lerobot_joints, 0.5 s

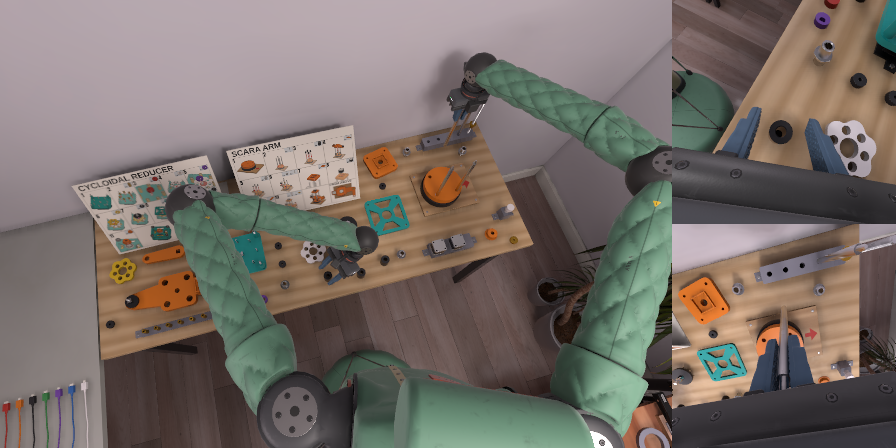R joints 103 25 -119 72 108 -71 22, 965 -154 289, 1 -1 -100, 34 -94 1, 12. L joints 80 40 -120 122 -97 98 31, 460 235 69, -37 53 -77, 82 57 0, 52. Torso joints 788. Base. Camera 170 178 1329, 35 3 -94, 8 -100 0
{"right_j1.pos": 102.8, "right_j2.pos": 24.8, "right_j3.pos": -119.3, "right_j4.pos": 72.0, "right_j5.pos": 108.3, "right_j6.pos": -71.1, "right_j7.pos": 21.7, "right_grip.pos": 11, "left_j1.pos": 80.3, "left_j2.pos": 40.3, "left_j3.pos": -120.3, "left_j4.pos": 122.0, "left_j5.pos": -96.6, "left_j6.pos": 98.1, "left_j7.pos": 31.3, "left_grip.pos": 47, "t1.pos": 788.2, "forward.pos": 0.0, "left.pos": 0.0, "turn_left.pos": 0.0}

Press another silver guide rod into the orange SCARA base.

{"right_j1.pos": 105.8, "right_j2.pos": 27.9, "right_j3.pos": -121.2, "right_j4.pos": 88.8, "right_j5.pos": 104.9, "right_j6.pos": -67.2, "right_j7.pos": 34.7, "right_grip.pos": 0, "left_j1.pos": 80.3, "left_j2.pos": 40.3, "left_j3.pos": -120.3, "left_j4.pos": 121.9, "left_j5.pos": -96.6, "left_j6.pos": 98.1, "left_j7.pos": 31.3, "left_grip.pos": 47, "t1.pos": 788.6, "forward.pos": 0.0, "left.pos": 0.0, "turn_left.pos": 0.0}
